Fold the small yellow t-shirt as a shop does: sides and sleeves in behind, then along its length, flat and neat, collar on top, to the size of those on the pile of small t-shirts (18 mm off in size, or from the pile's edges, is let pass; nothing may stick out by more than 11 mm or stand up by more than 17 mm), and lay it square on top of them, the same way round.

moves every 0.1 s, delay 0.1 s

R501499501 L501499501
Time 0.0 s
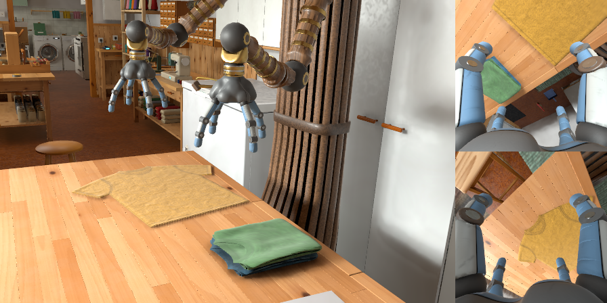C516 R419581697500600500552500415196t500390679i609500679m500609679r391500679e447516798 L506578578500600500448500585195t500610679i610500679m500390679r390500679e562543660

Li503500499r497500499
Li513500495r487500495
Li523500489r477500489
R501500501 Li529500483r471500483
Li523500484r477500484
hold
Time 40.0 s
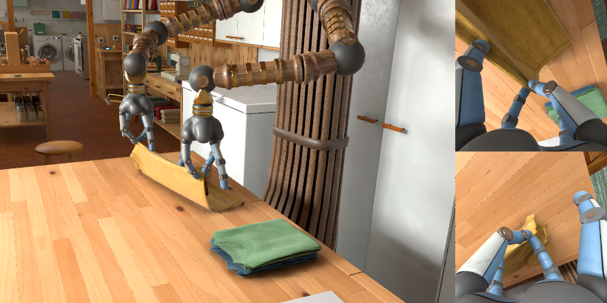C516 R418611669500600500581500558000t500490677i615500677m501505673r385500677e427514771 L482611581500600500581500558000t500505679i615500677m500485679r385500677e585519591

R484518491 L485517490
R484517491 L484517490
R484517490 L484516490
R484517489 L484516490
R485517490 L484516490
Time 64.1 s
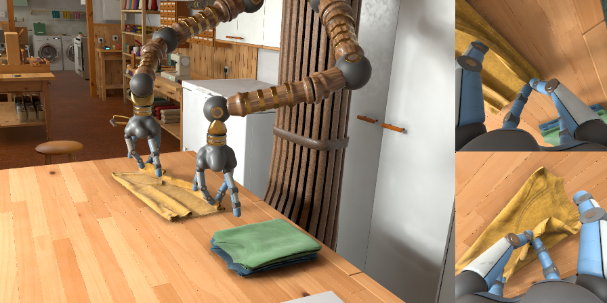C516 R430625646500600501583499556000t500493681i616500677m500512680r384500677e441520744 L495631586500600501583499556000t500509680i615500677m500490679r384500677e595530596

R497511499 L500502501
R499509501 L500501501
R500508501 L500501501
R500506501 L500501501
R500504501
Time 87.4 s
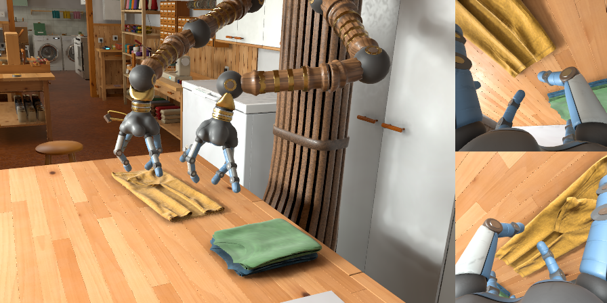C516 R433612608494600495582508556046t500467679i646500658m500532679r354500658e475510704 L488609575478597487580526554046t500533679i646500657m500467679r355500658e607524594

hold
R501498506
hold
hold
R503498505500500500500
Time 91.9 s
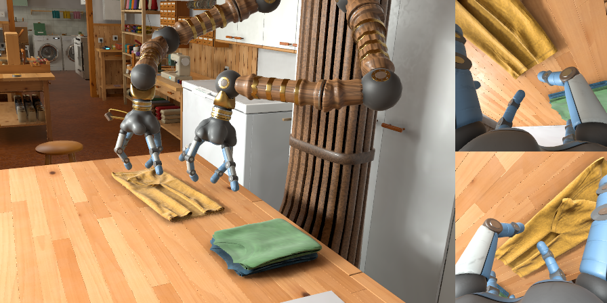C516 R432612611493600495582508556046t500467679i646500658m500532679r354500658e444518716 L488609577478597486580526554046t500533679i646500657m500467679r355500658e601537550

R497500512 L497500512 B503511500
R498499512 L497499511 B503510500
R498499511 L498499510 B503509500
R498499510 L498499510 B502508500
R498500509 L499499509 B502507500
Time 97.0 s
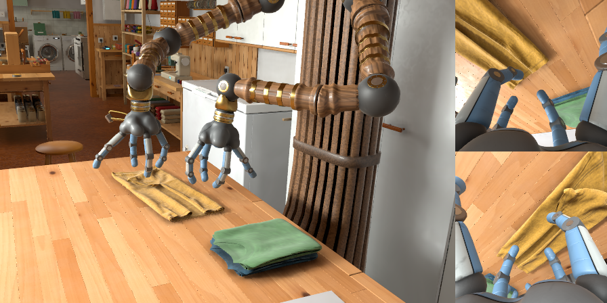C516 R436611606500600500588500547182t500358658i552500687m500560679r450500685e446519709 L493614584485598491587517546191t500651652i534500680m500440679r468500679e598539544

R504499495502504497500i487500497r514500497 L507505510501504497500
R505499495501504497500i490500497r513500496 L507505510501504497500
R505499495501504498500i493500497r510500496 L507506510501504497500
R504499495502504498500i494500497r508500497 L507505509501504497500e493497499
R504499496502503498500i494500497r504500498 L506504508501503497500
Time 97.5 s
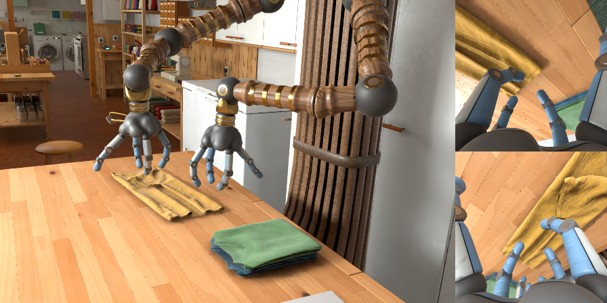C516 R438611603505600503591494541182t500358658i539500683m500560679r466500680e448519703 L497617588490599494591512540191t500651652i533500679m500440679r468500679e596539544

R503498497501503498500i495500497 L505504507501502497500
R502499498i495500497 L504503506501502498500
R502499500500501499500 L503501504
R501499501
hold
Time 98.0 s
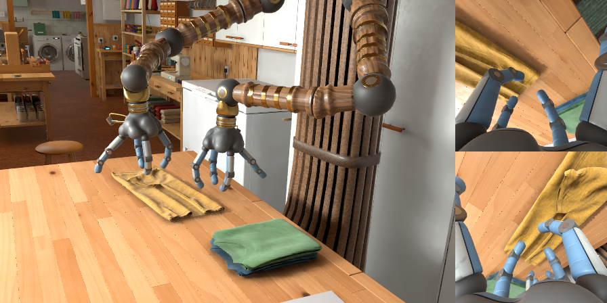C516 R439611602508600505592491538182t500358658i532500679m500560679r468500679e449519700 L499618590492600495592509538191t500651652i533500679m500440679r468500679e595539544

hold
R501500500
R502500497 L501500503
R504500493500501500500 L502500504500501500500
R506500490 L504499505
R508501486 L505499506500501500500
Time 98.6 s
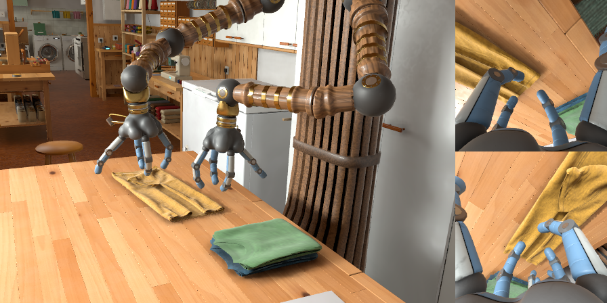C516 R440611599508600505593491537182t500358658i532500679m500560679r468500679e451519697 L499618591492600496593509537191t500651652i532500679m500440679r468500679e596539544

R509502483500501501500 L505500507500501500500
R511503479500502501500e512497473 L505500507500502499500
R512504477e514497471 L505500507
R512504478500502500500e516498472 L504501507499502500500
R513505479 L503501506499502500500
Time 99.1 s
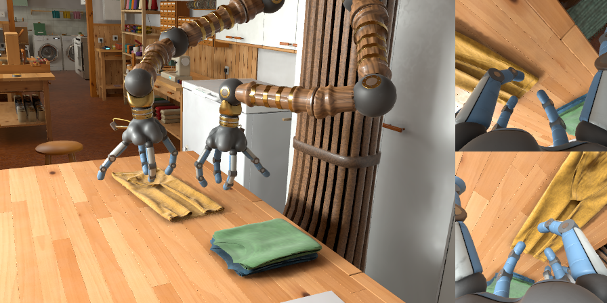C516 R445613588507600505593491535182t500358658i532500679m500560679r468500679e457518684 L501619594493600496593508535191t500651652i532500679m500440679r468500679e596539544

R513505480499501501500 L501501505
R514506481499501501500 L500501504500501500500
R514507481 L499502504
R514507481 L498503503
R513508482 L497503502
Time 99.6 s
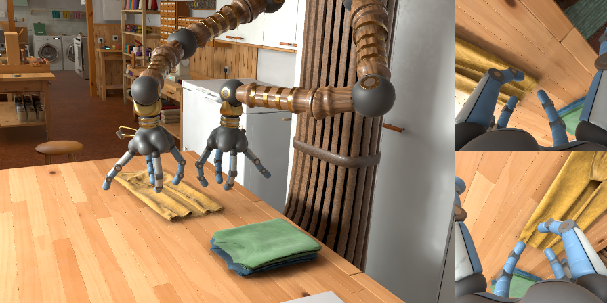C516 R452617576508600505594491533182t500358658i532500679m500560679r468500679e467519671 L501620596493600495594508532191t500651652i532500679m500440679r468500679e595540545

R512509485 L497503501
R510509490 L498504501
R507508495 L498505501
R505508500 L496506500
R504508503 L495506499
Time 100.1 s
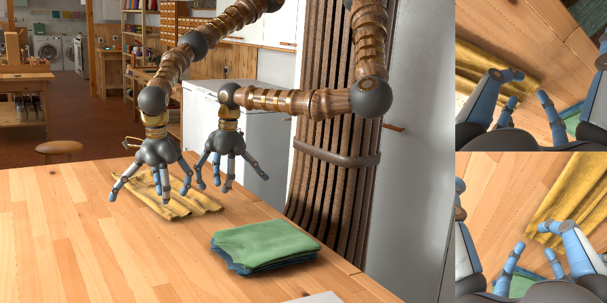C516 R457622569507600505594491533182t500358658i532500679m500560679r468500679e475520664 L500622596493600496594508532191t500651652i532500679m500440679r468500679e593541546

R504509505 L494507497
R506509505 L494508496
R507508505 L493508496
R506506505 L493507497
R505504505 L495505498
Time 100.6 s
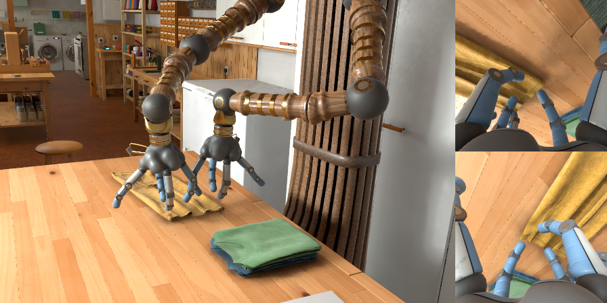C516 R460627571507600505594492533182t500358658i532500679m500560679r468500679e475523665 L496627593493600496594508532191t500651652i532500679m500440679r468500679e591542547

R504503504 L496504499
R503502503 L497503500
R502501503
Re503497495 L500500500
hold
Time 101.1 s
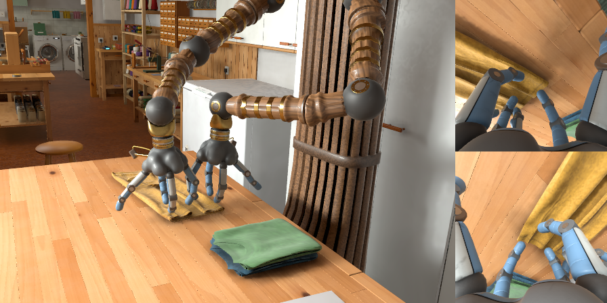C516 R461629572507600505594492533182t500358658i532500679m500560679r468500679e475524666 L494629592493600495594508532191t500651652i532500679m500440679r468500679e590542547

hold
hold
hold
R501501502 L500501502
R501503502 L500504502
R501505502 L500506502
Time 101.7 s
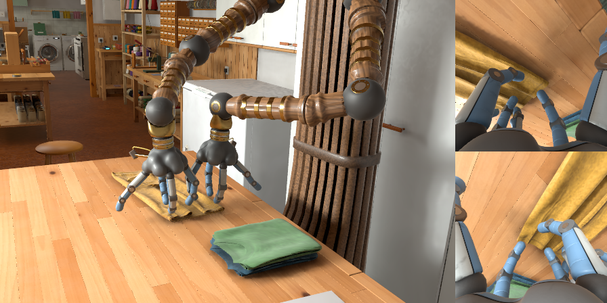C516 R461630572507600505594492533182t500358658i532500679m500560679r468500679e475524665 L494630592493600495594508533191t500651652i532500679m500440679r468500679e590543548

R501507502 L501507501e497500501
R501508502 L501508501e497500501
R501508503 L501508501
R501506503 L500507502
R500504502 L500504502
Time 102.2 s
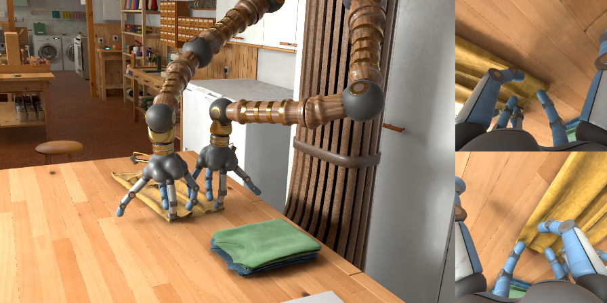C516 R461634572507600505594492533182t500358658i532500679m500560679r468500679e478525664 L494634592493600495594508532191t500651652i532500679m500440679r468500679e590544549

L500502502
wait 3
R501500502
L501500501
L501501501
R501500503
hold
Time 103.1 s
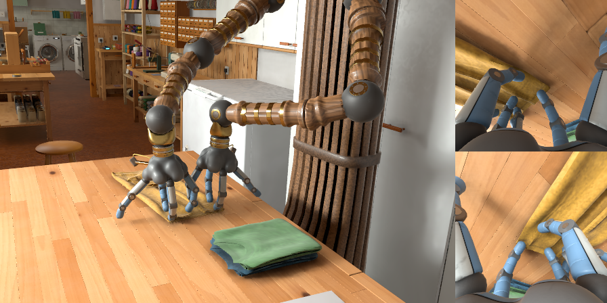C516 R461635572507600504594492533182t500358658i532500679m500560679r468500678e479525663 L494635592493600496594508532191t500651652i532500679m500440679r468500679e590544549

hold
R501501502
L500501501
R501500502
hold
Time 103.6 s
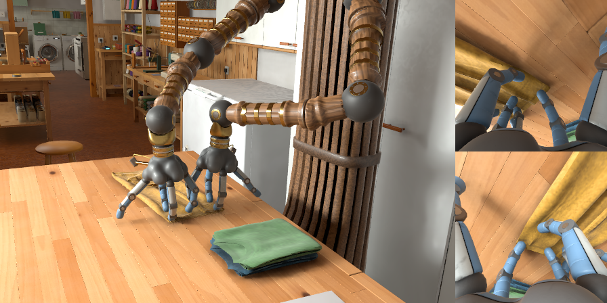C516 R461635572507600504594492533182t500358658i532500679m500560679r469500678e479526663 L494635592493600496594508532191t500651652i531500679m500440679r468500679e590544549

Li501500500
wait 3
L500501501
hold
hold
Li494500500r506500500
L501501500
Li494500500r506500500
Li497500501r504500500
hold
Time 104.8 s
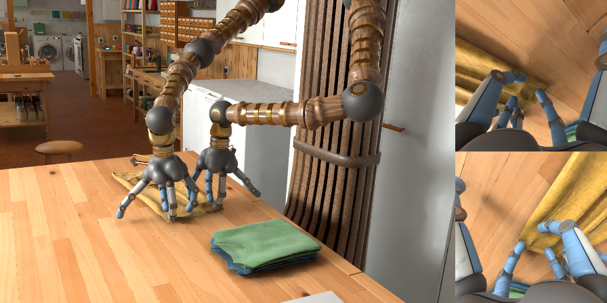C516 R461635572507600504594492533182t500358658i532500679m500560679r469500678e479526663 L494635592493600496594509532191t500651652i526500678m500440679r474500679e590544549

R501501503
hold
hold
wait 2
Ri494500500r506500500
hold
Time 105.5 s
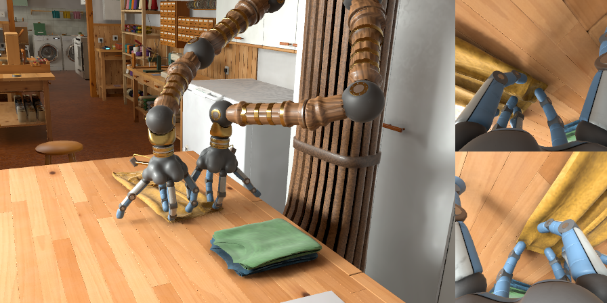C516 R461635572507600504594492533182t500358658i531500679m500560679r469500678e479526663 L494635592492600496594509532191t500651652i525500679m500440679r475500679e590544549

Ri494500500r506500500
Ri496500500r503500501
hold
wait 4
Li494500500r506500500
hold
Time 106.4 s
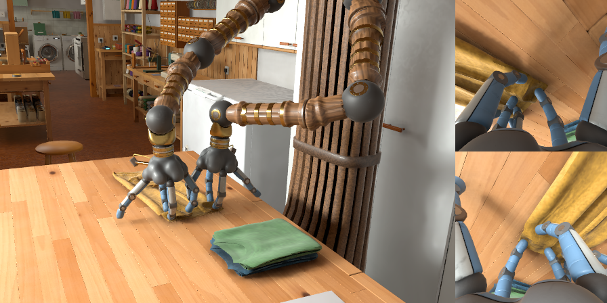C516 R461635572507600504594492533182t500358658i526500679m500560679r476500678e479526663 L494635592492600496594509532191t500651652i524500679m500440679r475500679e590544549

Li494500500r506500500
Li494501500r506500500
Lr505500500
hold
hold
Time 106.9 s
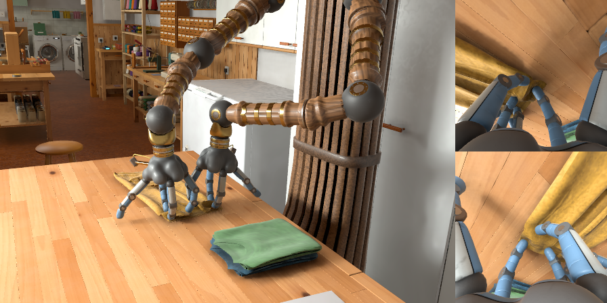C516 R461635572507600504594492533182t500358658i525500679m500560679r476500678e479526663 L494635592492600496594509532191t500651652i516499679m500440679r483500679e590544549

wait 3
Ri494500500r506500500
hold
Ri494500500r506500500
Ri494500500r506500500
Ri494500500
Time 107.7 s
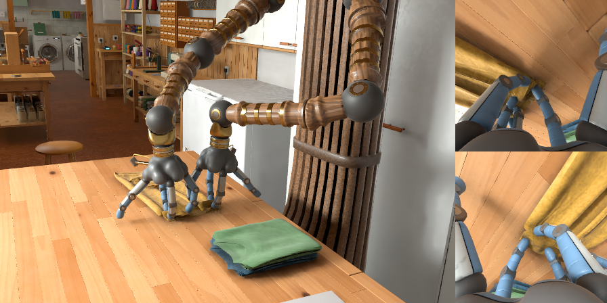C516 R461635572507600504594492533182t500358658i520500679m500560679r482500678e479526663 L494635592493600495594509532191t500651652i515500679m500440679r484500679e590544549

R501501502
hold
hold
hold
Li487500493r513500493
hold
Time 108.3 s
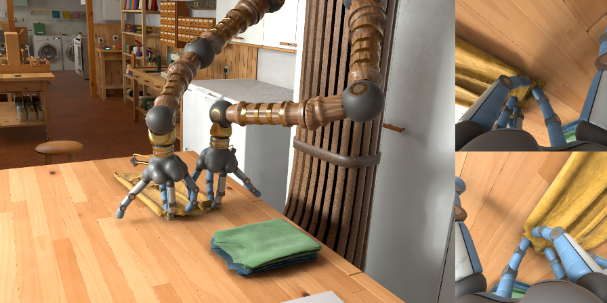C516 R461635572507600505594492533182t500358658i516500680m500560679r485501679e479525663 L494635592493600495594509532191t500651652i513500678m500440679r486500678e590544549

Li487500492r513500492
Li487501492r513500492
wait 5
Ri487500493r513499493
hold
Ri487500493r513499492
Ri487500492r513499492
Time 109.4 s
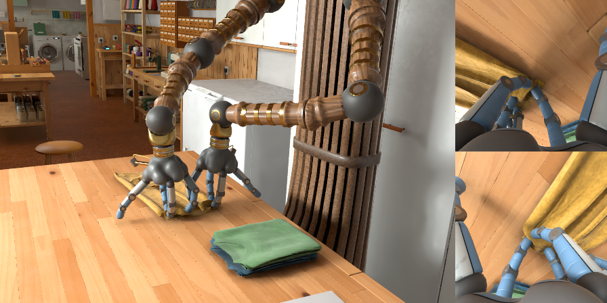C516 R461635572507600505594492533182t500358658i512500678m500560679r490501676e479526663 L494635592493600495594508532191t500651652i510500676m500440679r488500677e590544549

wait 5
R500497502500500499500 L500498502
R500494502 L500495502
R500492502 L500493501
R500489503 L500490502
R501486503 L500486503
R500483504 L499484503
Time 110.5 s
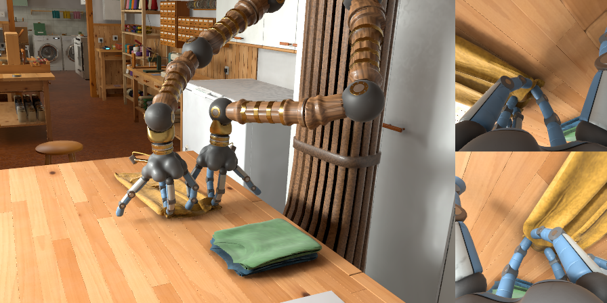C516 R461632572508600505594491533182t500358658i512500678m500560679r490500676e476524665 L494632592493600495594508533191t500651652i510500676m500440679r488500677e590543548

R499480505 L499482504
R497479506 L498479506
R497479508 L496478507
R496478509 L495479508e489493497
R495479509 L495480509e487493497
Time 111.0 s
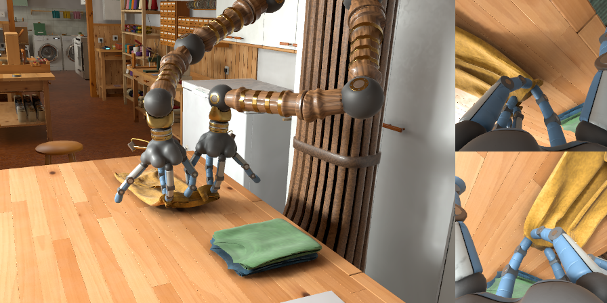C516 R460621574508600504594491533182t500358658i512500678m500560679r490500676e468522672 L493621595493600496594509532191t500651652i510500676m500440679r488500677e587540547

R494480510 L495480510e487495499
R494481512e488491509 L494481512e486496501
R494480513 L492481513e485496502
R492481513 L492482514e484497503
R491483514 L492483514e483497503
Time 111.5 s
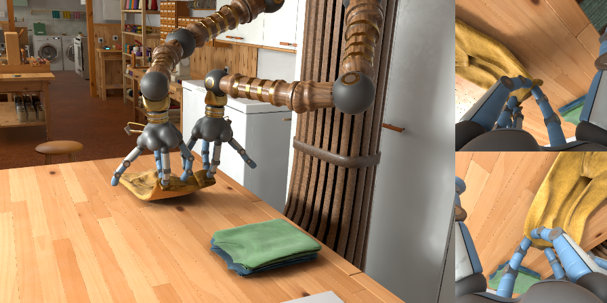C516 R456610580508600504594491533182t500358658i512500678m500560679r490500676e460517680 L489610600493600495594509532191t500651652i510500676m500440679r488500677e580538547

R492486514 L492486513e484497503
R493487513 L492488512e485497503
R494490511 L494491511
R496493509 L496493509
R497495507 L497495506
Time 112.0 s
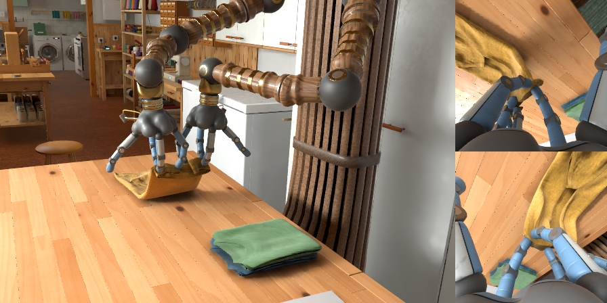C516 R452604586508600504594491533182t500358658i512500678m500560679r490500676e455516686 L485604606493600495594508533191t500651652i510500676m500440679r488500677e574537548

R498496504 L498497504
R500498502
hold
L501499501
hold
hold
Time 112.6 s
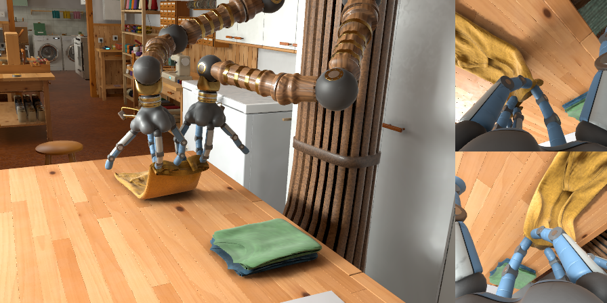C516 R451603587508600505594491533182t500358658i512500678m500560679r490500676e454516687 L484603607493600495594508532191t500651652i510500676m500440679r488500677e573536548

R501499502
R501498503 L501498503500499500500
R500497504500501501500 L501497504
R499496506 L499496506
R497496508 L497495507
R495495510 L496494509
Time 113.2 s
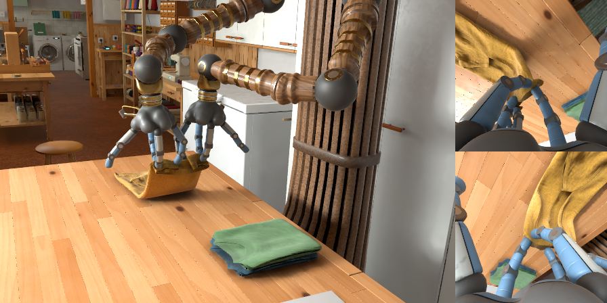C516 R451602588507600505594492532182t500358658i512500678m500560679r490500676e453515689 L484602609493600495594508533191t500651652i510500676m500440679r488500677e571537549

R494493511 L494493511
R493492513 L492493514
R491491516 L491492516
R490491519 L490492519e480496507
R487492521 L488492521
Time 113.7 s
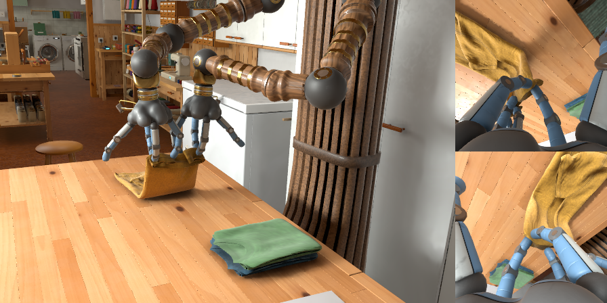C516 R446598595507600505594492532182t500358658i512500678m500560679r490500676e449515697 L479598615493600495594508533191t500651652i510500676m500440679r488500677e563536552

R486493523e492497518 L486492523
R486494524e492497519 L486494524
R486495525e492497520 L485496524
R486497524 L486497525
R485498524 L486498524
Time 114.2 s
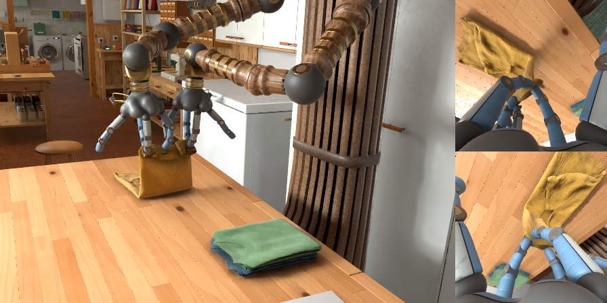C516 R438595607507600504594492532182t500358658i512500678m500560679r490500676e444514709 L471595627493600495594508533191t500651652i510500676m500440679r488500677e550535560

R486500524 L486501524
R486502523 L486503523e481498516
R486505523500500500500 L486504523e481497516
R486506523 L487506522e483499517
R488508522 L487508522e484501518
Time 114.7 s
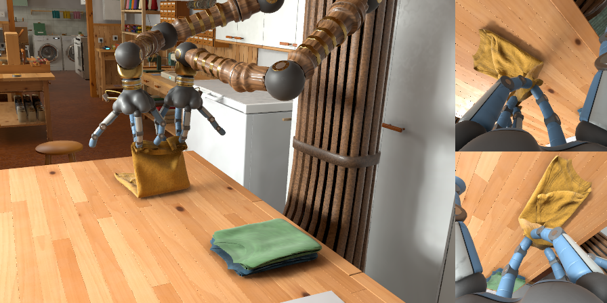C516 R430596620507600504594492532182t500358658i512500678m500560679r490500676e442515721 L463596640493600495594508533191t500651652i510500676m500440679r488500677e539534570

R488509521 L488509521e485501517
R488511520 L489510520e487502517
R489512519 L489512519e488502517
R490513518 L489513518
R491514517 L490515517
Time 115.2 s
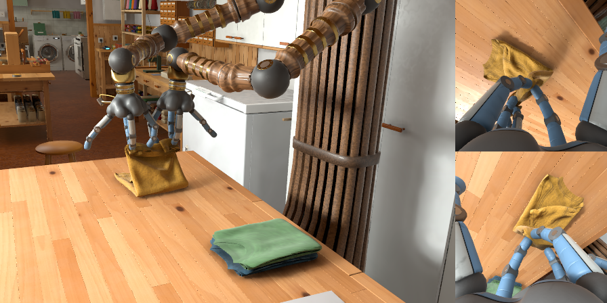C516 R422603632508600504594491532182t500358658i512500678m500560679r490500676e442518729 L455603652493600495594508533191t500651652i510500676m500440679r488500677e531535580

R491515516 L492516515
R492517514 L493517514
R493518513e502505503 L493518513
R494519511e503505501 L494519512
R495519510e504508500 L495519509
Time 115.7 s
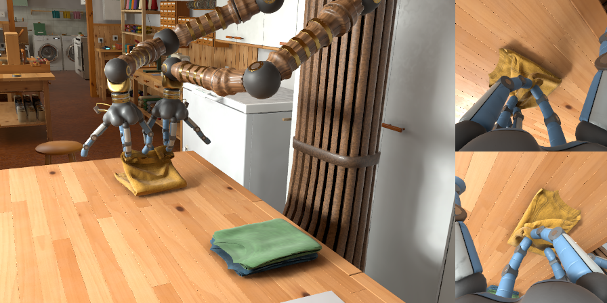C516 R417613640508600504594491532182t500358658i512500678m500560679r490500676e443521734 L450613660494600495594508533191t500651652i510500676m500440679r488500677e528538589

R496520508e504508499 L496519507
R497519506 L498519506
R498517505 L499518505
R500515503 L500516503
R500513502 L500513502e499501505
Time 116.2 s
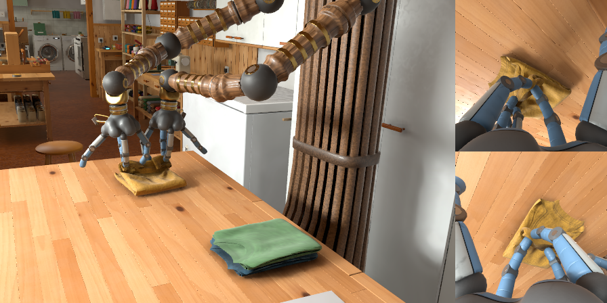C516 R415623643508600504594491532182t500358658i512500678m500560679r490500676e445526734 L448623663493600495594508533191t500651652i510500676m500440679r488500677e527541594

R501511501 L500511501
R501509501 L501508500
R501507500 L501506500
R501504500 L501504500
L502502500
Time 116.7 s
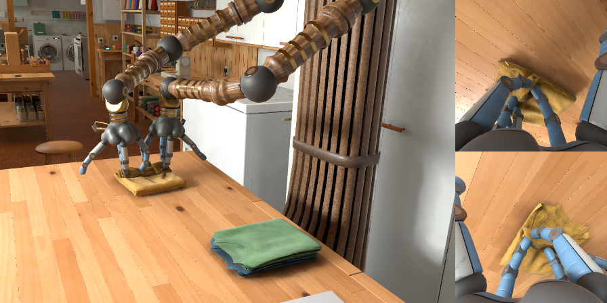C516 R414629643508600504594491532182t500358658i512500678m500560679r490500676e447528733 L447628664493600495594508533191t500651652i510500676m500440679r488500677e527542596

R502500500
hold
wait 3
L501500499
R502499498 L502500498
hold
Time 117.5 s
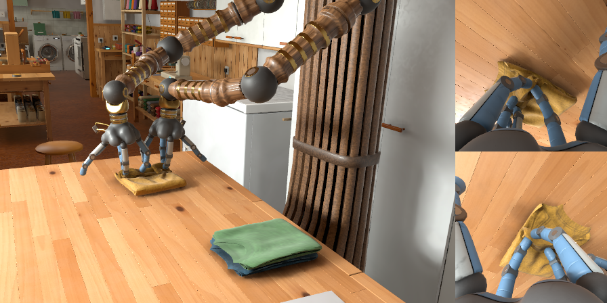C516 R414629643507600504594492532182t500358658i512500678m500560679r490500676e447528733 L448629663493600495594508533191t500651652i510500676m500440679r488500677e528542596

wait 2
R502499500
Li506500501r494500501
hold
Lr494500500
Li506500500r494500500
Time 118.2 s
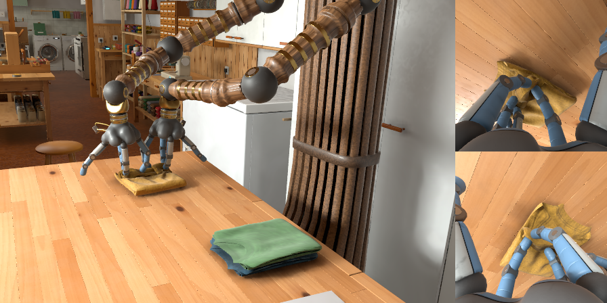C516 R415629643507600504594492532182t500358658i512500678m500560679r490500676e447528733 L448629663493600495594508533191t500651652i515500677m500440679r483500678e528542596

Li506500500r494500500
Li506500500r494500500
Li506500500r494500500
Li506500500r494500500
Li506500500r493500500
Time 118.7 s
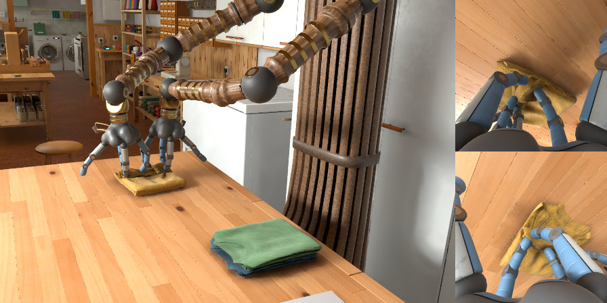C516 R415629643507600504594492532182t500358658i512500678m500560679r490500676e447528733 L448629663493600495594508533191t500651652i522500677m500440679r476500677e528542596

Li506500500r492500501
Li506500500r491500502
Li507500500r492500502
Li508500501
Li509500501
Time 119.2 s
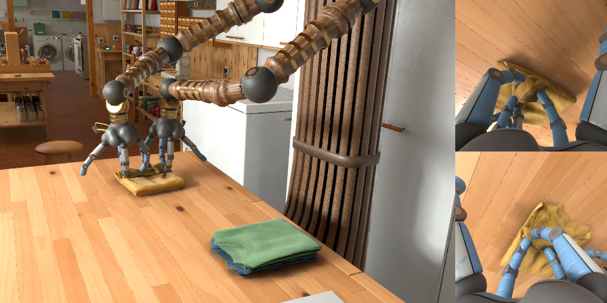C516 R415629643507600504594492532182t500358658i512500678m500560679r490500676e447528733 L448629663493600495594508533191t500651652i531500676m500440679r465500679e528542596

Ri502500500r496500502 Li509500501
Ri506500501r494500501 Li509500501
Li510500501
Ri506500500r494500500 Li509500501
Ri506500500r494500500
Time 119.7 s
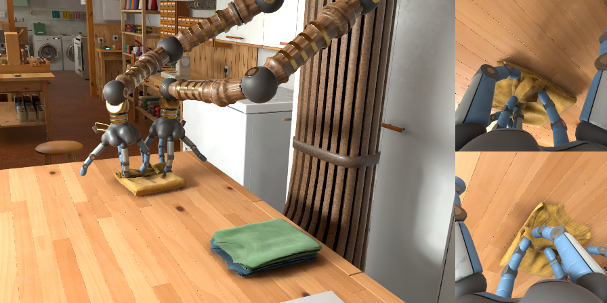C516 R415629643507600504594492532182t500358658i518500678m500560679r484500677e447528733 L448629663493600495594508533191t500651652i546500678m500440679r463500679e528542596

Ri506500500r494500500
Ri506500500r494500500
Ri506500500r494500500
Ri506500500r493500500
Ri506500500r492500501
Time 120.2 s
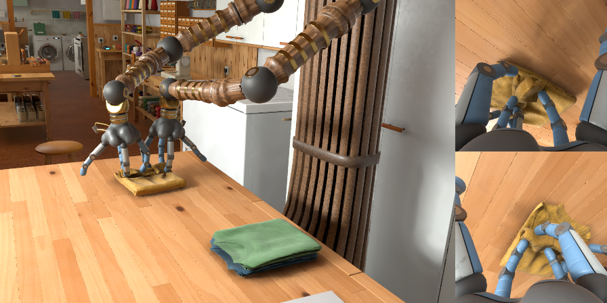C516 R415629643507600504594492532182t500358658i527500678m500560679r475500677e447528733 L448629663493600495594508533191t500651652i549500679m500440679r463500679e528542596

Ri506500499r491500502
Ri506500499r490500502
Ri507500500
Ri508500501
Ri509500501
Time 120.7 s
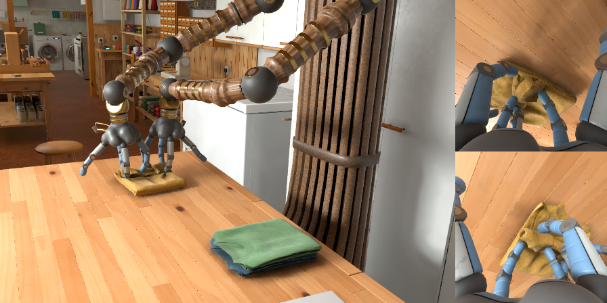C516 R415629643507600504594492532182t500358658i536500677m500560679r464500679e447528733 L448629663493600495594508533191t500651652i549500679m500440679r463500679e528542596

Ri509500501
Ri509500501
Ri508500501
hold
hold
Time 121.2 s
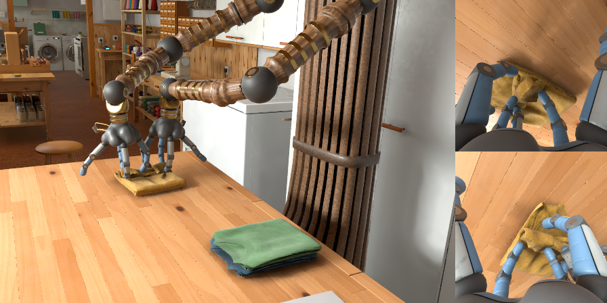C516 R415629643507600504594492532182t500358658i547500679m500560679r463500679e447528733 L448629663493600495594508533191t500651652i549500679m500440679r463500679e528542596

R502498499i502500500 L502499499501500501500
R502498498501500501500 L503499499
R503497497503500501500 L504498498502500502500
R504496497505500501500 L504497497503500504500
R505496496506500502500 L505497496505500505500
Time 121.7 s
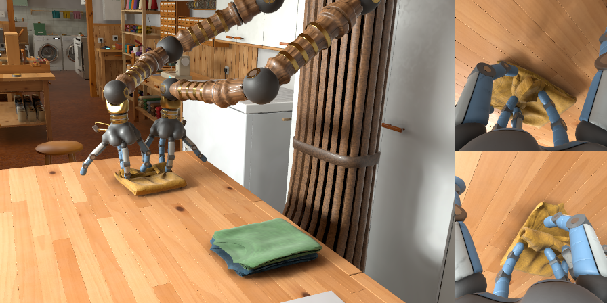C516 R415628642507600507594491532182t500358658i550500679m500560679r463500679e446527730 L448628663490600498594510534191t500651652i549500679m500440679r463500679e531544592

R505496496508500503500 L505497495506500505500
R505496497509500503500 L505497496506500506500
R505496497508500502500 L505498497506500507500e518508485
R504497498508500502500 L504498498506500507500
R503497498509500503500 L504499498506500506500
